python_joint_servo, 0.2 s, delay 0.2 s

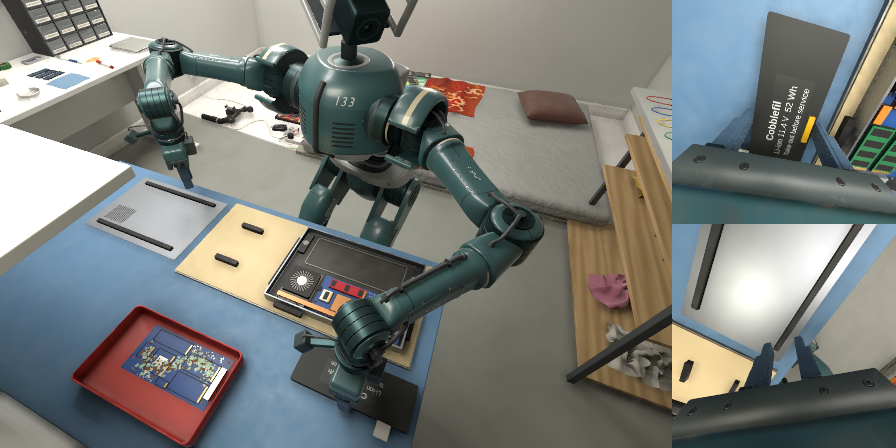R joints 105 58 -97 117 -81 92 -91, 401 -237 91, 1 0 -100, -51 -86 -1, 30. L joints 86 59 -87 82 88 -89 -52, 512 387 16, 0 0 -100, -97 -26 0, 80. Torso joints 246. Base. Camera 688 481 637, -54 -42 -73, -62 78 0
right.servo_j([1.831, 1.018, -1.685, 2.038, -1.408, 1.598, -1.589])
right.gripper.move(0.030)
left.servo_j([1.495, 1.025, -1.516, 1.423, 1.530, -1.557, -0.911])
left.gripper.move(0.080)
torso.move(0.246)
base.move(0.000, 0.000, 0.000)

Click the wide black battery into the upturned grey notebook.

right.servo_j([1.828, 1.038, -1.688, 2.035, -1.415, 1.598, -1.569])
left.servo_j([1.508, 1.030, -1.508, 1.433, 1.533, -1.575, -0.906])
left.gripper.move(0.070)
